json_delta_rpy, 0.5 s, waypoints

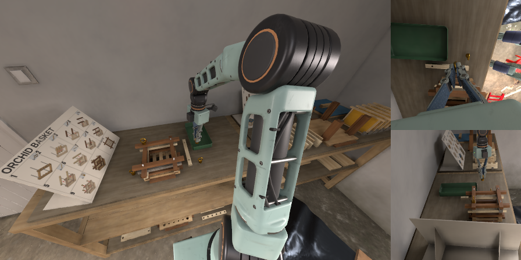R 491 -2 157, 0 2 -100, -93 -36 0, 5. Base. Camera 3 116 630, 75 -17 -64, -22 -98 0

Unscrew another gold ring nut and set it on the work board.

{"arm": {"position": {"x": -22.1, "y": -60.0, "z": -88.6}, "rotation": {"roll": -0.7, "pitch": 0.2, "yaw": -19.4}, "grip": 0.00}}
